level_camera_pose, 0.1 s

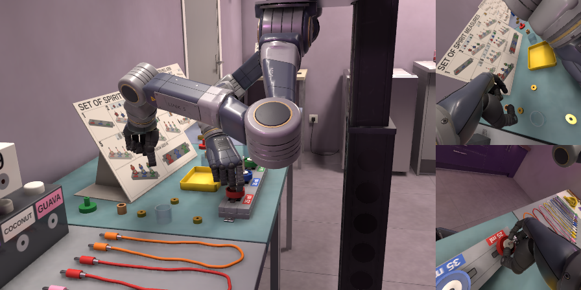R 28 395 939, 10 99 2, 27 -1 -96, 9, tips 17 30 107, 19 63 108, 6 45 63, -10 43 56, -22 42 51. L -172 314 924, 0 100 0, 25 0 -97, 17, tips 17 -24 107, 17 -69 108, 6 -43 74, -10 -40 66, -22 -39 60. Base. Camera 447, -1 28 96, 100 4 0
R507599485510599502527499404009t500500500i500500500m500500500r500500500l500500500 L457579481500600500525500403017t500500500i500500500m500500500r500500500l500500500 B500500500

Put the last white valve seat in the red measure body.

R507599485511599503527500404008m500499500r500499500l501500501 Lr500501501
